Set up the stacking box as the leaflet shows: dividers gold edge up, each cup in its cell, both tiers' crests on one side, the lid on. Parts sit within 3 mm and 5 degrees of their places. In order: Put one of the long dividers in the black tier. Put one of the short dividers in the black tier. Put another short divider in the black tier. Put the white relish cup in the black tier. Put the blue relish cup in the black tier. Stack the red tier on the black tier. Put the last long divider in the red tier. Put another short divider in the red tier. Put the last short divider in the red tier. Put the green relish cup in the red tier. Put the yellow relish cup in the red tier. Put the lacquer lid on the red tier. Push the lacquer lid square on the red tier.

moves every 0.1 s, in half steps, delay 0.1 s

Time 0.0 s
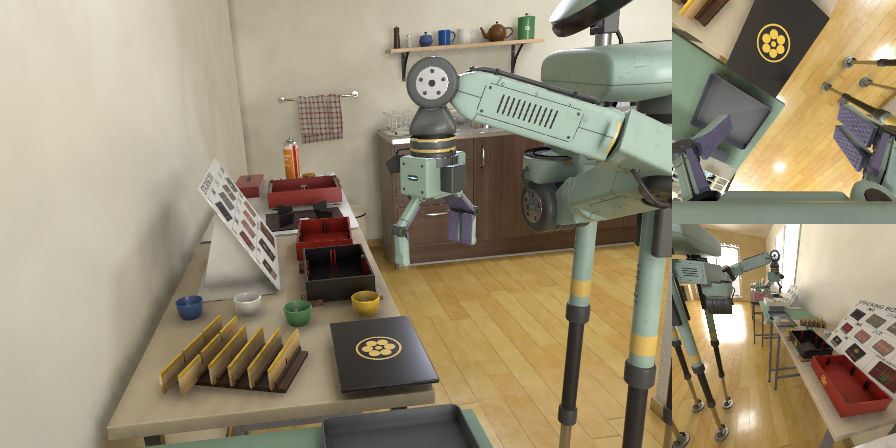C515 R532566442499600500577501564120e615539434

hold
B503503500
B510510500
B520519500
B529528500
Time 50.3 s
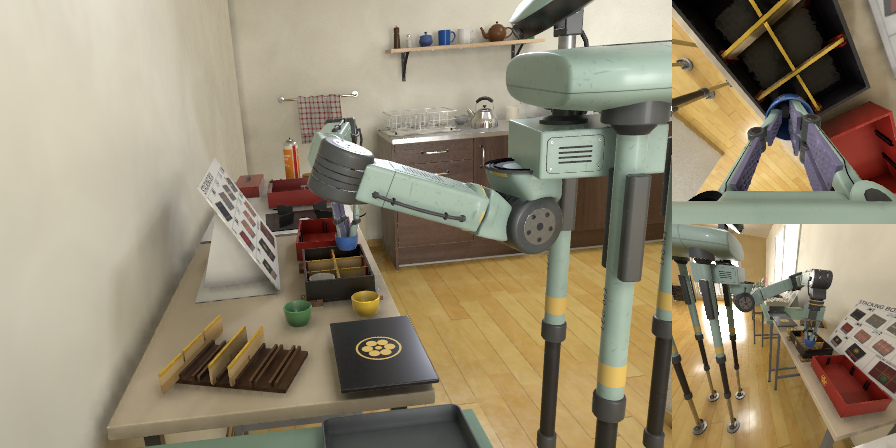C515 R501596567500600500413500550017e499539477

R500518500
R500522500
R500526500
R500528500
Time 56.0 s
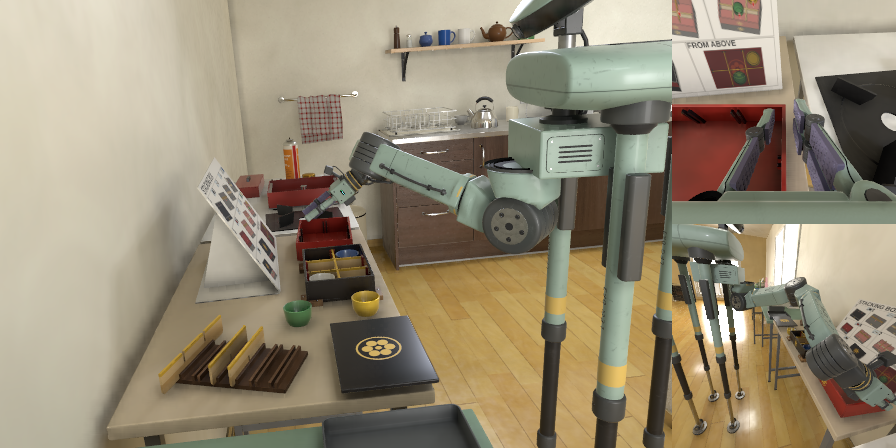C515 R474603643418557499498500600024e518548556

R500532500
R500516500
hold
hold
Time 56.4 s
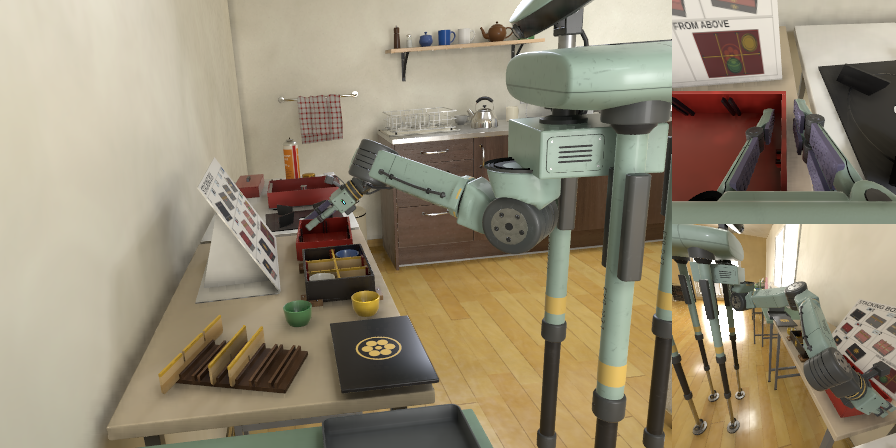C515 R474609643418557499498500600024e518552557

R500500500500500500476
hold
hold
hold
hold
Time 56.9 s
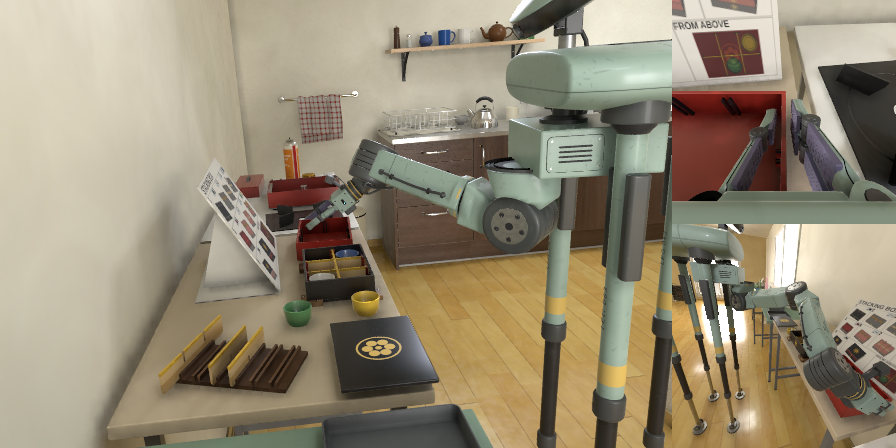C515 R474609643418557499498500600014e518552557

hold
hold
hold
hold
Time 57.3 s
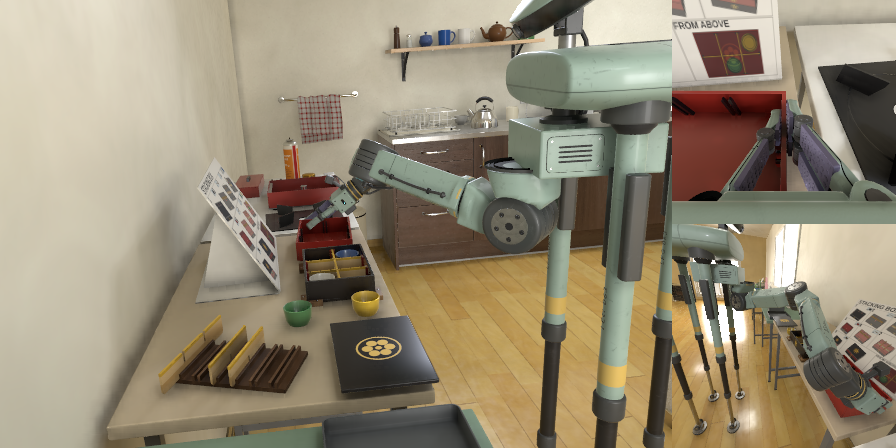C515 R474609643418557499498500600005e518552557

hold
R499482498
R499462498e504474495
R500438500
R504428495
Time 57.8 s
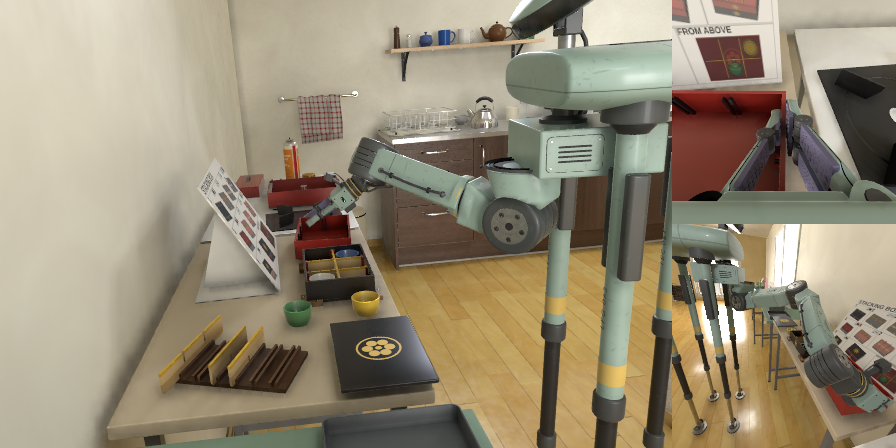C515 R473606643418557499498499600005e518549556

R506430467
R506440432496498498500e466460438
R507456405496496498500
R509476394498496497500e451476412
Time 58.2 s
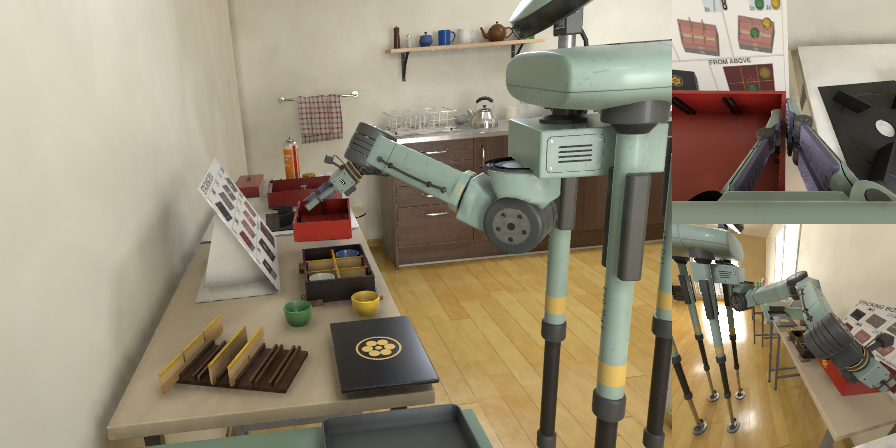C515 R475592636418557499498499600005e515541548

R510488385498496497500e449488406
R509494384496494498500e460488408
R509498387496494498500e472480412
R512500384496494498500e480476409
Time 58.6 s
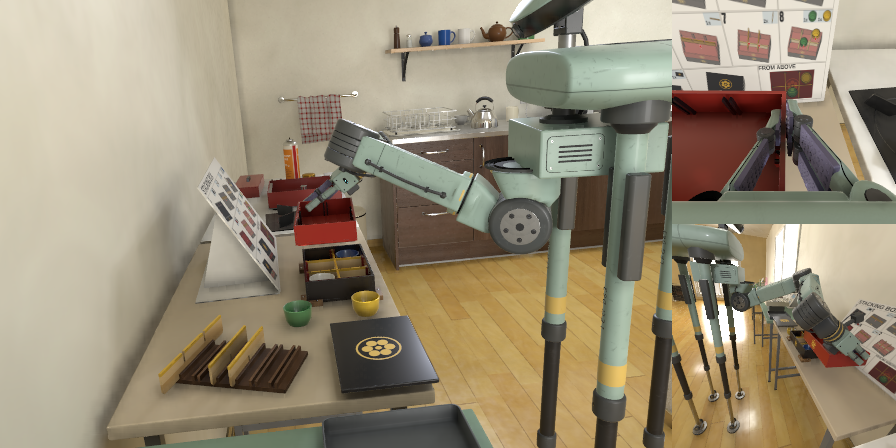C515 R477588613419558498496499600005e505537529

R512500384496494498500e486476410
R510504385495494496500
R508508399e481512418
R509514411498496497500e482524425
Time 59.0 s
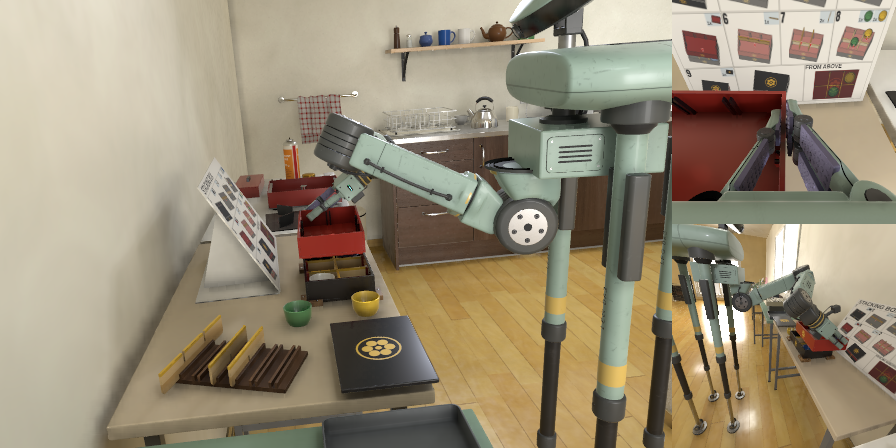C515 R479588589419559495494499600005e501532509

R506520442e488522455
R502522472
R502518489
R500506497496498498500
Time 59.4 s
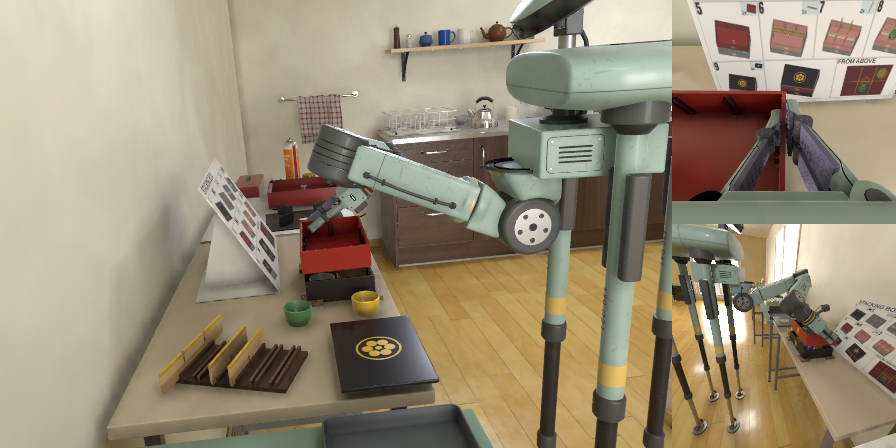C515 R480592576420559494492499600005e498536497

hold
hold
hold
R502502499
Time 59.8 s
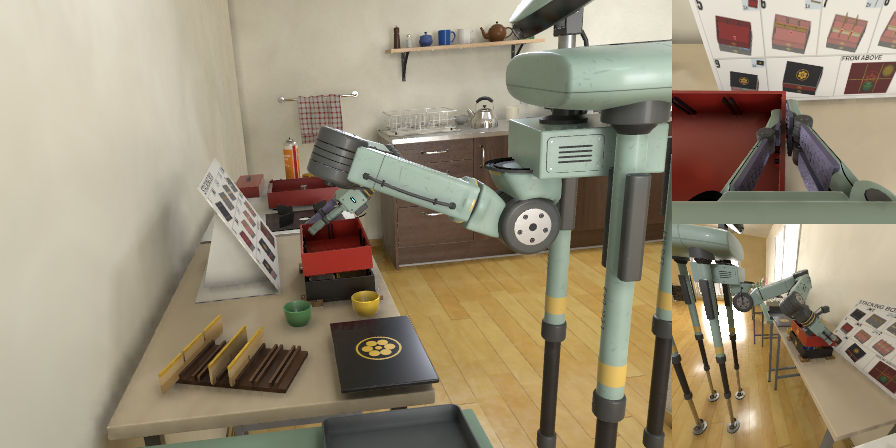C515 R480593576420560493491500600005e498536498

R503504500498498501500
R503508500
R502508499
R499508498
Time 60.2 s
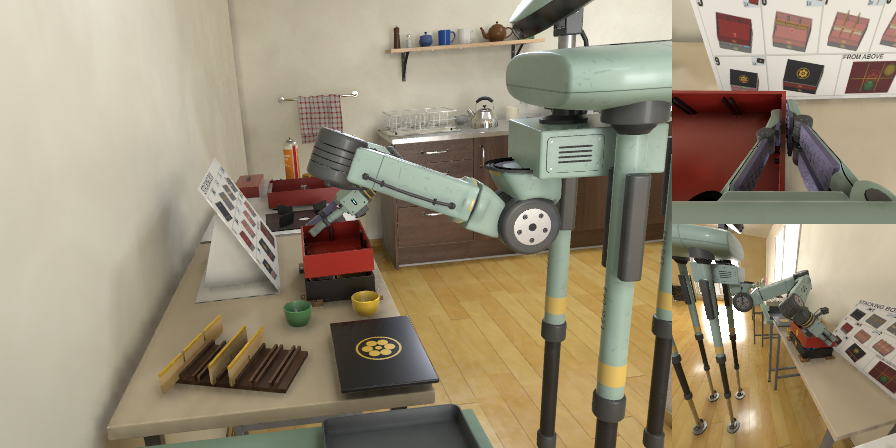C515 R480594576420559492490500600005e498537499

R499506498
R498502497
R495500493
R497502495
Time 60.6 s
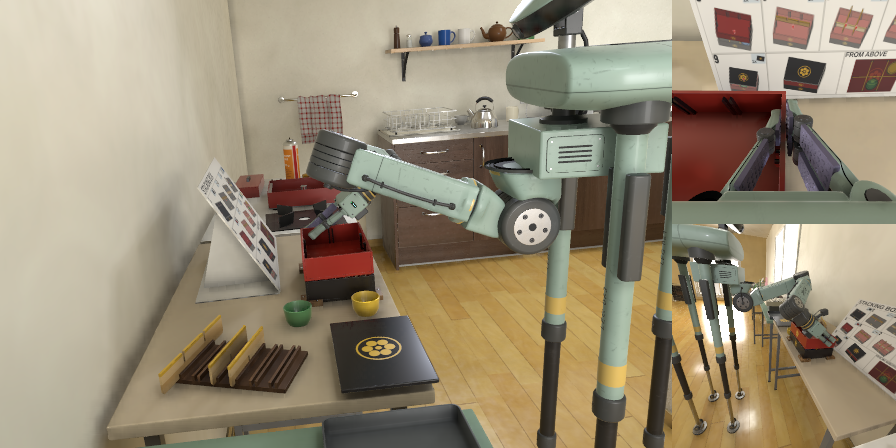C515 R480595575420559492490500600005e497538498

R500504500497500502500
R503506500495500503500
R504506502
hold
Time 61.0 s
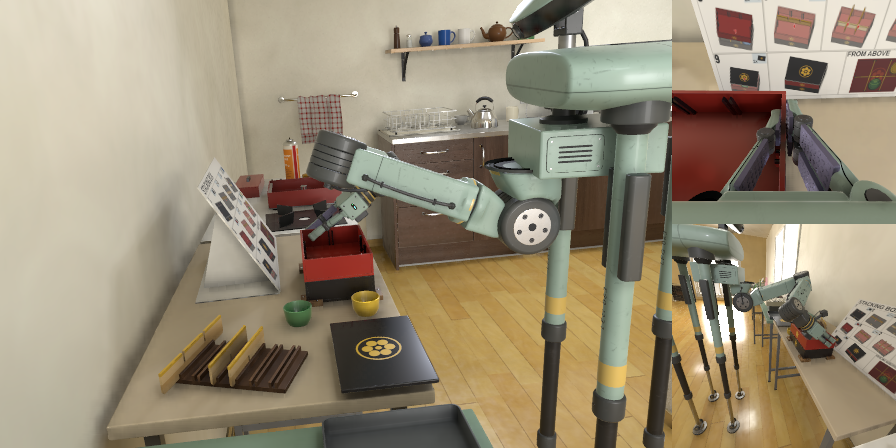C515 R480596575419558491490501599005e497538499

R501502502497500500500
hold
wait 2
R500504500500500500514
hold
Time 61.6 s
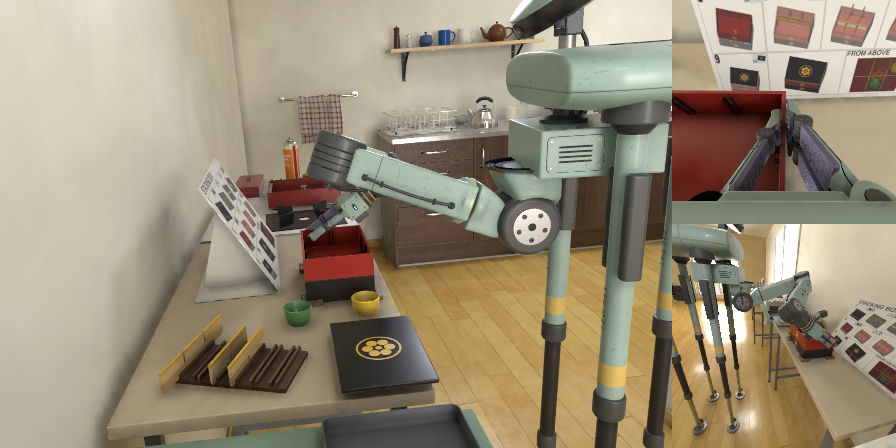C515 R480596575419557491490501599005e497538500

hold
hold
hold
hold
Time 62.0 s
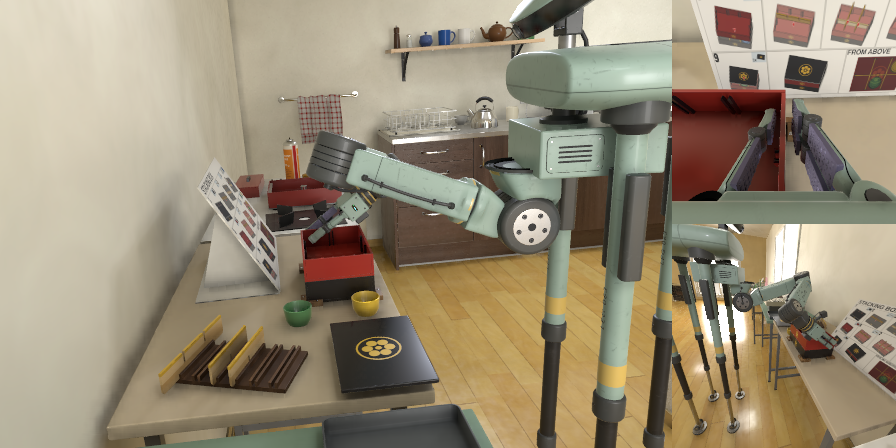C515 R480597575419557491490501599020e497538500

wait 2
R500482500
R500462500
R500444500
R499438496e515466482
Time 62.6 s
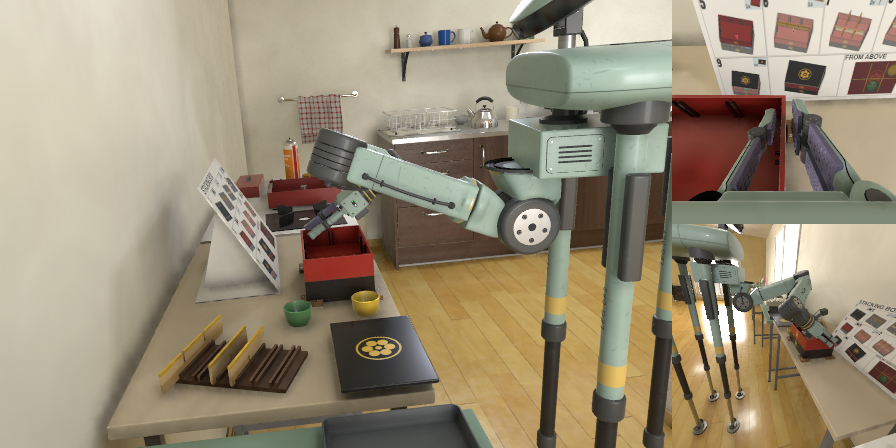C515 R480593575419557491490501599020e498537499

R487444470502496499500e514470461
R471456442503488498500e511480436
R459474417505478494500e509492423
R454488403508472490500e509502418
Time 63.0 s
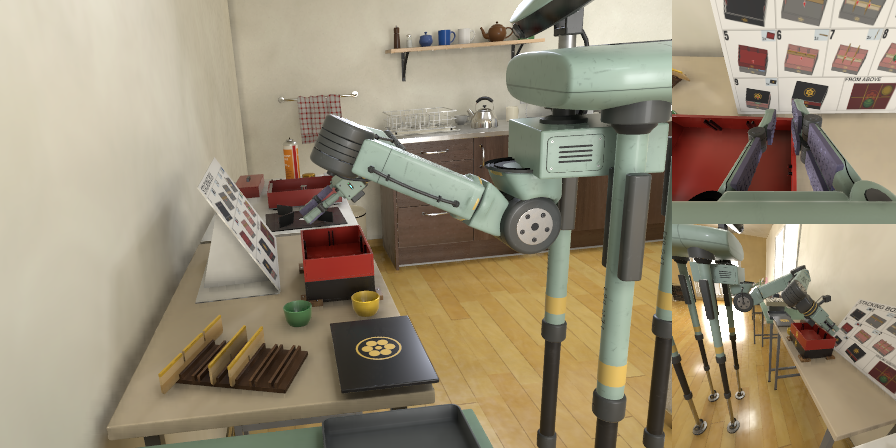C515 R477582569420558489486500599020e500531491

R453498398508468490500
R451500395509466491500
R452502397509466491500
R454502400508468490500e519510430
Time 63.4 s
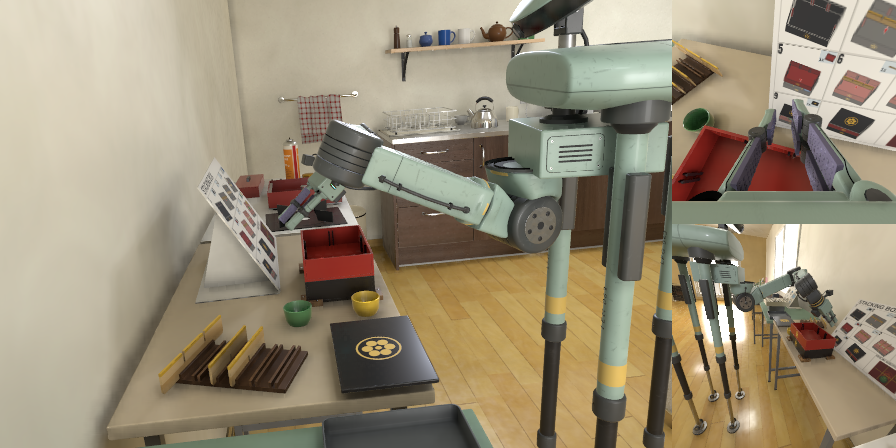C515 R467580548428565475464496593020e502533473

R453500398508468490500
R453500398509468491500
R453502398509468491500
R452502397508466490500e522512451
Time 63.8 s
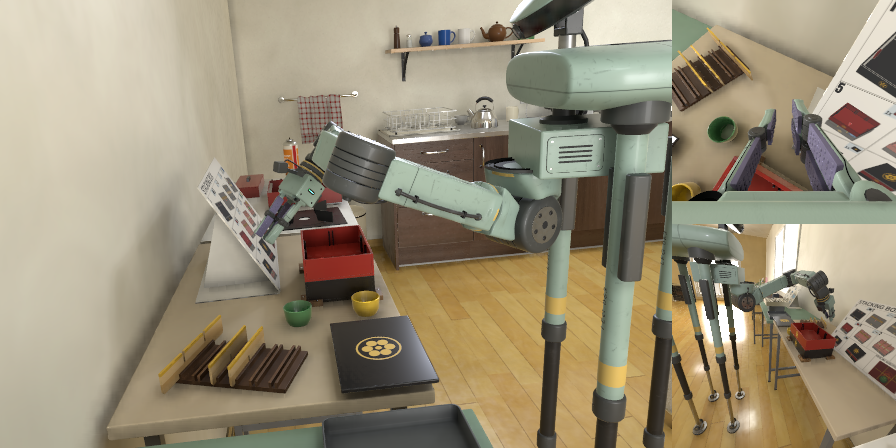C515 R457580527440572465443494582020e507536459

R454502400508468490500e520508459
R454504400507468493500e518512463
R455508397507466493500e515516465
R453512398509466491500e512516472
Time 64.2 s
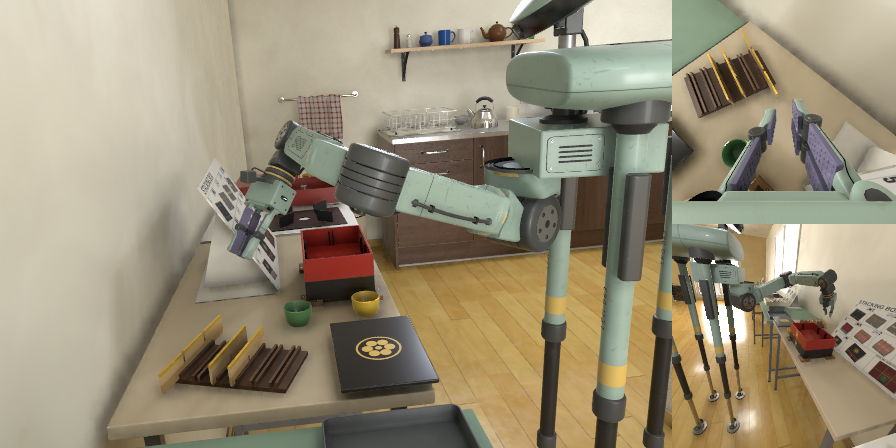C515 R447581505455578456425494566020e511539449

R456514402508468490500
R456520402508470490500
R454528403507468493500
R459538409507470493500e495524493
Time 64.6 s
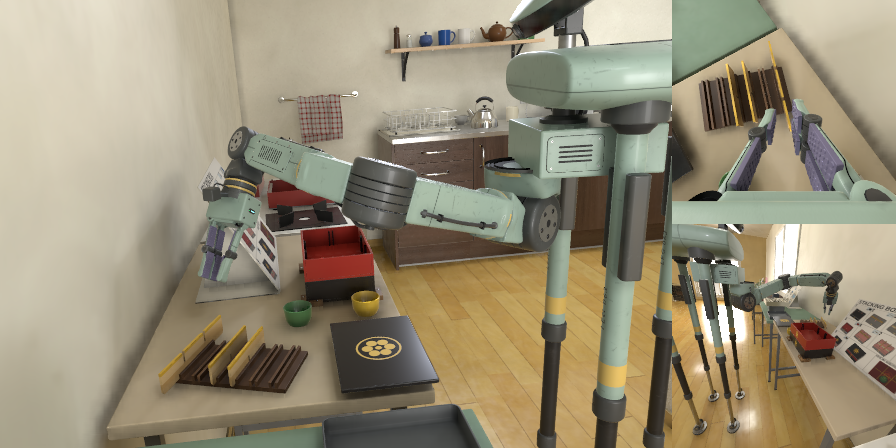C515 R437584483473584453411497545020e512543444

R466548426505474494500e494518499
R475554447504482495500e497506502
R485550471502490499500e498504501
R495534489e499504498
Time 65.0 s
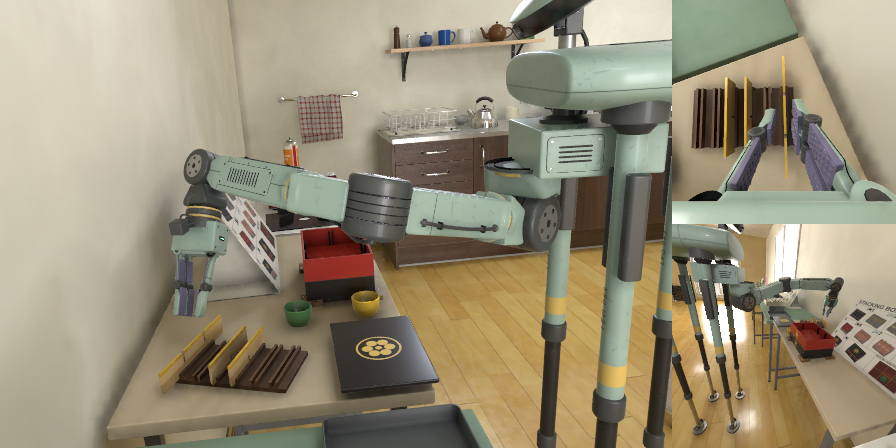C515 R430594467487587453404501527020e511547444

R499520498e499510496
Re500504497
hold
hold
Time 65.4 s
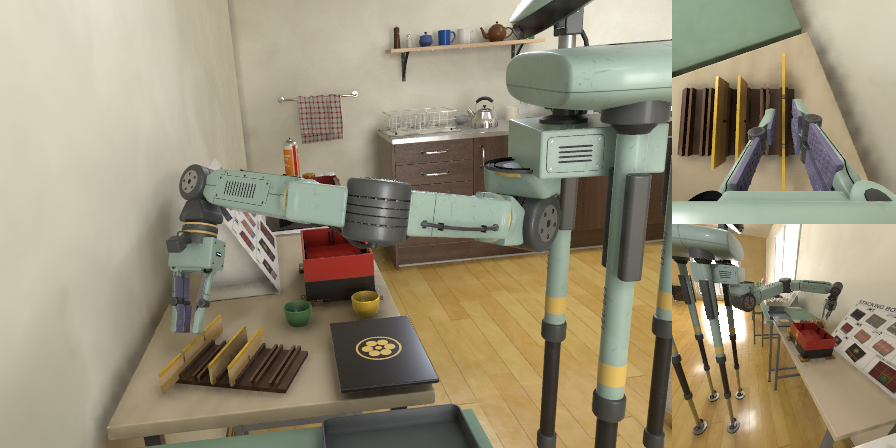C515 R429599465488587453403500526020e511548443

hold
hold
R500510500
R502522499
R502532499
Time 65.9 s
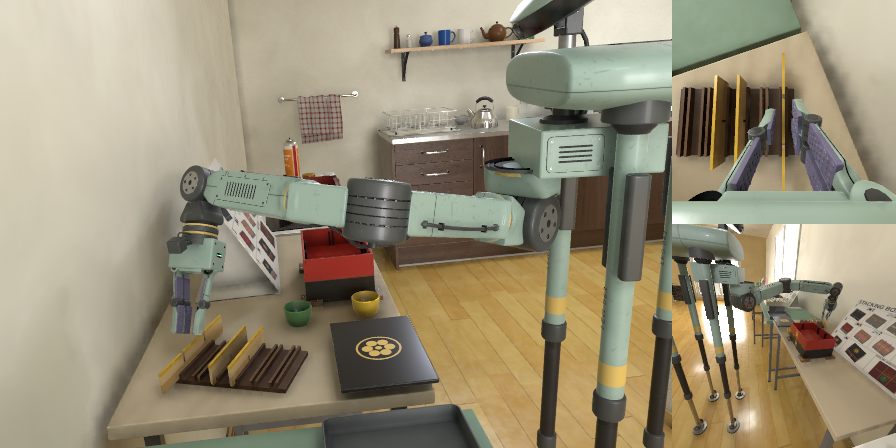C515 R429600465487587453403500526020e511549443

R500536500
R500530500
R500522500
R501512502
